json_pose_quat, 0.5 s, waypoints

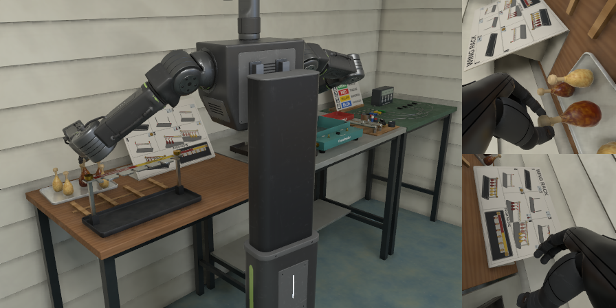R 521 -328 1061, 57 -3 -82, 56 74 37, 50, tips 12 8 105, 20 71 105, 5 70 105, -8 34 55, -18 33 50. L 615 366 996, 57 26 -78, -42 91 0, 7, tips 13 -24 104, 13 -51 105, 5 -37 57, -8 -33 51, -18 -33 45. Base. Camera -999 740 1534, 80 -51 -32, -54 -84 -2
{"right": {"position": [0.521, -0.328, 1.061], "rotation": [0.284, 0.347, 0.889, 0.096], "gripper": 0.050, "thumb": [0.012, 0.008, 0.105], "index": [0.020, 0.071, 0.105], "middle": [0.005, 0.070, 0.105], "ring": [-0.008, 0.034, 0.055], "little": [-0.018, 0.033, 0.050]}, "left": {"position": [0.615, 0.366, 0.996], "rotation": [0.325, -0.201, 0.921, 0.073], "gripper": 0.007, "thumb": [0.013, -0.024, 0.104], "index": [0.013, -0.051, 0.105], "middle": [0.005, -0.037, 0.057], "ring": [-0.008, -0.033, 0.051], "little": [-0.018, -0.033, 0.045]}, "base": [0.000, 0.000, 0.000]}

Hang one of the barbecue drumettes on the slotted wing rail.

{"right": {"little": [-0.018, 0.033, 0.049]}, "left": {"position": [0.615, 0.366, 1.016], "rotation": [0.325, -0.201, 0.921, 0.072], "gripper": 0.000, "thumb": [0.014, -0.031, 0.102], "index": [0.014, -0.045, 0.103], "middle": [0.005, -0.037, 0.056], "ring": [-0.008, -0.033, 0.050], "little": [-0.018, -0.034, 0.045]}}
